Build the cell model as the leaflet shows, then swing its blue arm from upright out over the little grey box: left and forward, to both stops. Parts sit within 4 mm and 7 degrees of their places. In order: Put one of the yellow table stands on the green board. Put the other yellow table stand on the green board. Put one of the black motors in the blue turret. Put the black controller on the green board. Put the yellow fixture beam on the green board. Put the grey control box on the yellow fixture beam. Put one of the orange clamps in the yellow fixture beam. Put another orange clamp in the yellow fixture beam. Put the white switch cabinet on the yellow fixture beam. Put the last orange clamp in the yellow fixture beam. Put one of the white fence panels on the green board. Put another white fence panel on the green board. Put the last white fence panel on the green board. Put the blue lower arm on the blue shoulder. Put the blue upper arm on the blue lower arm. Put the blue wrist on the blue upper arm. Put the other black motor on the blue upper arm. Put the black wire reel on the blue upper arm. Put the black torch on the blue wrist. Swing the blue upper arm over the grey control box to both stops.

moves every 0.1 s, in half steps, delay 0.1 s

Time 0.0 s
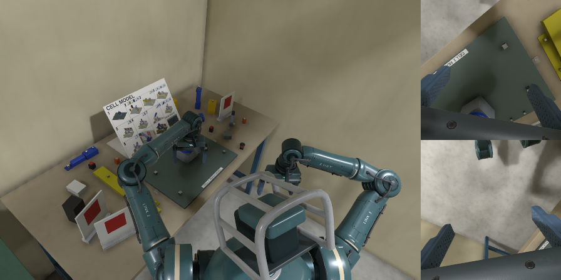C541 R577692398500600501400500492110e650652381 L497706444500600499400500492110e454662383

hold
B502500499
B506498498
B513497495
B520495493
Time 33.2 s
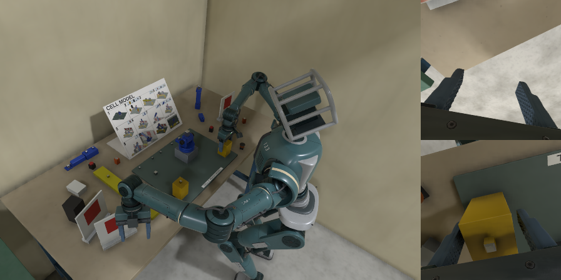C541 R541744512499600500441499419072e582673574 L455725363506596471599499517075e522672350

hold
R500498500
R500490500
R500472500
R500450500
R500428502
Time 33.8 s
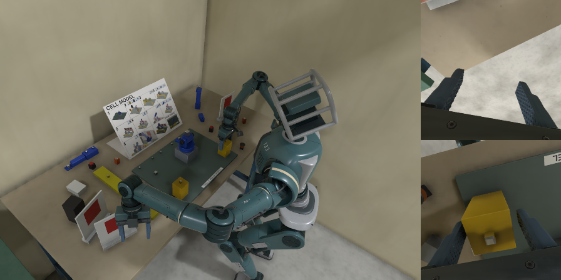C541 R541740512499600500441499419072e583672574 L455725363506596471599499517075e522672350

R496424512500498500500
R487446538500494500500
R479474564500488500500
R470498587502484500500e539518523
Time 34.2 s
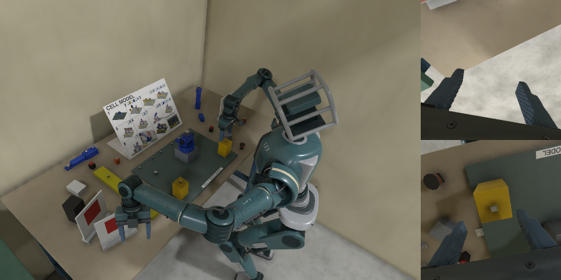C541 R540726517498600500444499417072e587668575 L455725363506596471599499517075e522672350

R464514599502480500500e538520521
R464524605502478498500
R464526603500478500500
R464528603500478500500
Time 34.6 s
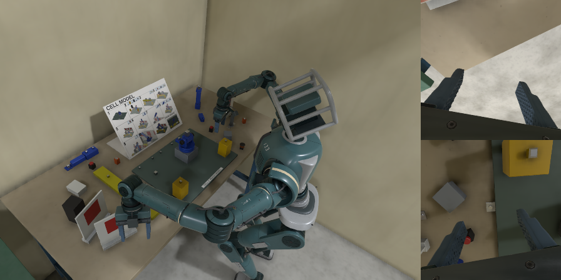C541 R533728535499600500454500411072e595672579 L455725363506596471599499517075e522672350

R466530599502478500500
R468538589502482500500
R474542573502486500500
R483540548502490500500
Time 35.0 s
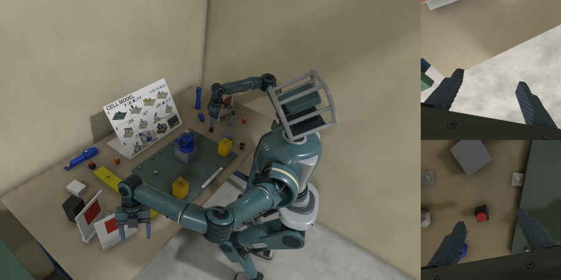C541 R525736557499600500469500405072e597678581 L455725363506596471599499517075e522672350

R491530524
R496516506
hold
R500500500
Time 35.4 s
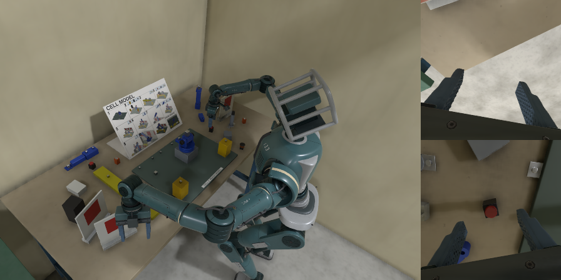C541 R523741562499600500473500404072e596681581 L455725363506596471599499517075e522672350

hold
R500508500500500500478e502496500
R502526500e500500500
R502544498498498502500
R500554500
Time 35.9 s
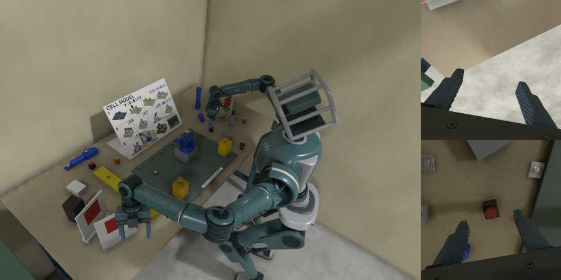C541 R523743562499600501473500404059e596681581 L455725363506596471599499517075e522672350

R500550500
R500538500
R500524500
R500512500
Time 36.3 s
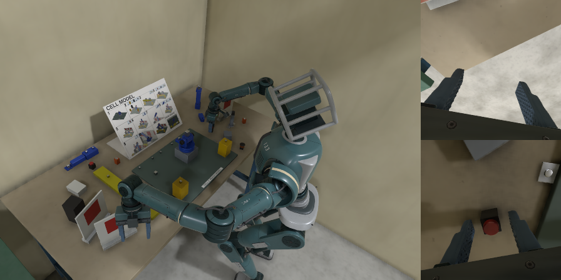C541 R523753562499600500473499404050e596684582 L455725363506596471599499517075e522672350

hold
hold
R500498500500500500469
hold
hold
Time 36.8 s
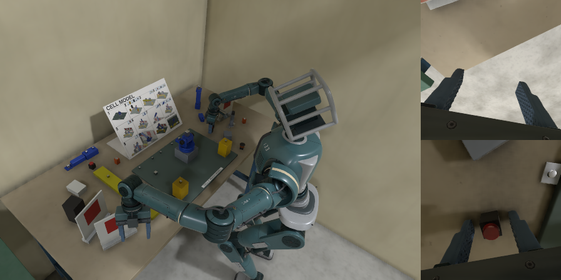C541 R523755562499600500473499404050e596685582 L455725363506596471599499517075e522672350

R500500500
hold
hold
hold
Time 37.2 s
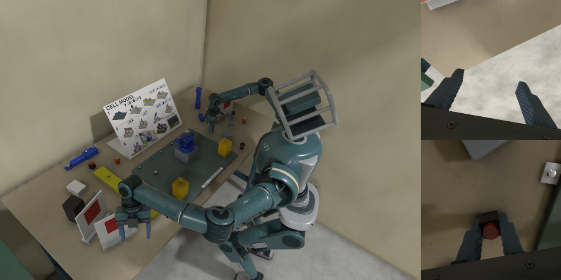C541 R523755562498600500473499404024e596685582 L455725363506596471599499517075e522672350

R498484500
R494462498500502500500
R478438491500504500500
R458426481500508498500
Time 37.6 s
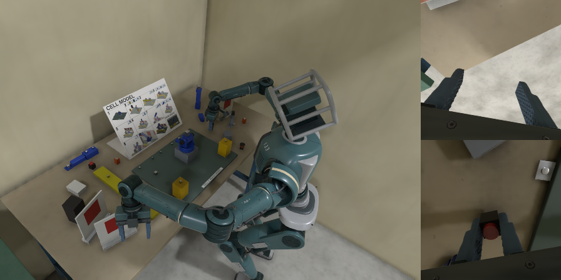C541 R523750562498600500472499404024e596684582 L455725363506596471599499517075e522672350

R439422475500510498500
R429426470500510500500
R425428468502512500500e433464458
R423430464502514500500e431462450
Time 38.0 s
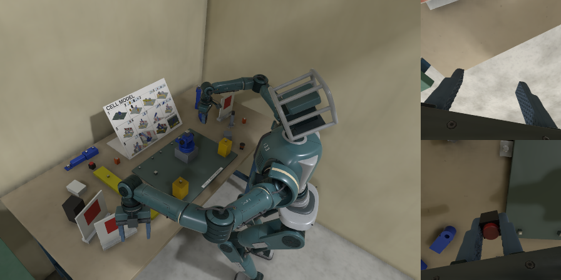C541 R510734556499600499466499406024e585678577 L455725363506596471599499517075e522672350

R423434458500514500500
R425440452500514502500
R431448440500514502500
R436454426500516500500
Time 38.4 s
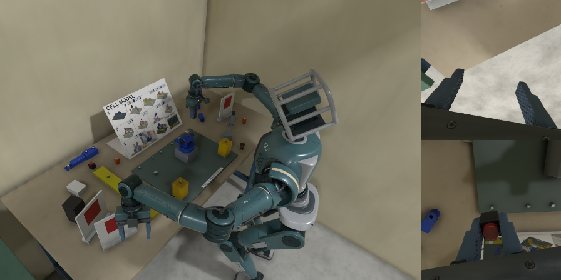C541 R494720547499600500456499410024e570671565 L455725363506596471599499517075e522672350

R446468415502514500500
R456480405502514500500
R464494399500512502500
R470504397500512502500
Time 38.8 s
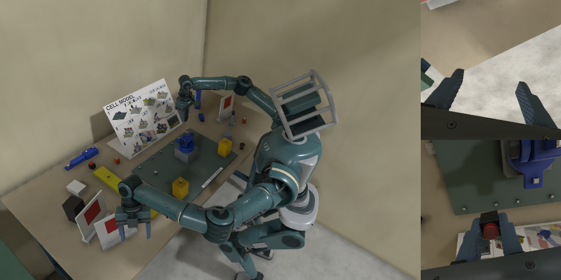C541 R484714528500600500447500415024e557668550 L455725363506596471599499517075e522672350

R478520407500510500500
R482532424500508500500e475508453
R489540454
R496538482
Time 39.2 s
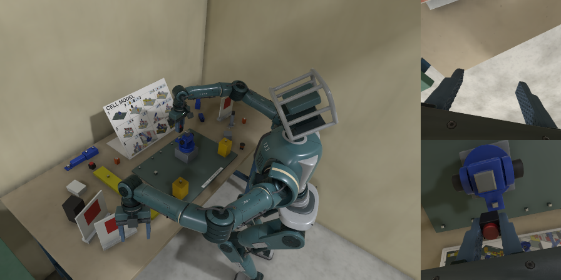C541 R479719510499600501441500419024e550670538 L455725363506596471599499517075e522672350

R500526498
hold
R500502500
hold
hold
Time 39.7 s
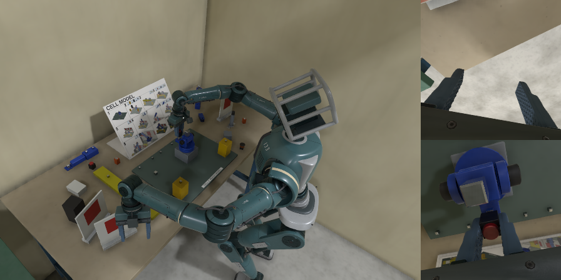C541 R479723509499600500441500419024e549672537 L455725363506596471599499517075e522672350

R500502500
R502506498498500502500
R502510498
R502510500
R500510500
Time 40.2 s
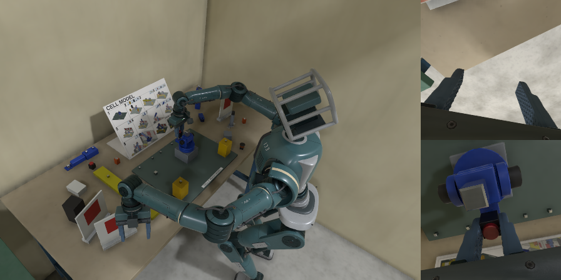C541 R480724508498600499441499419024e550672539 L455725363506596471599499517075e522672350

R500512500
R500512500
R500512500
R500512500
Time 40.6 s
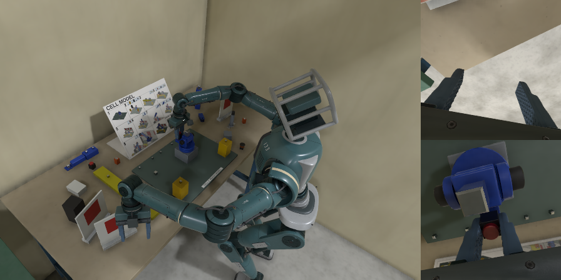C541 R479727509498600499441499419024e550673539 L455725363506596471599499517075e522672350

R500514500
R500512500
R500510500
R500506500
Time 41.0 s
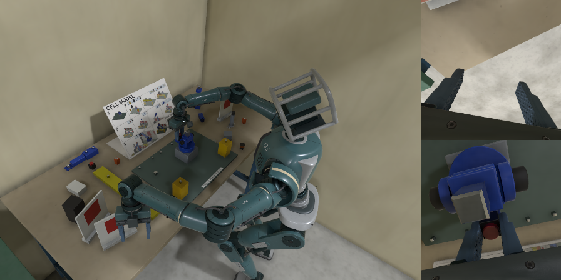C541 R480729509498600499441499419024e549674539 L455725363506596471599499517075e522672350

hold
hold
R500500500
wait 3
R500502500500500500540 L500478500500500500506
R500504500500500500540 L500452500
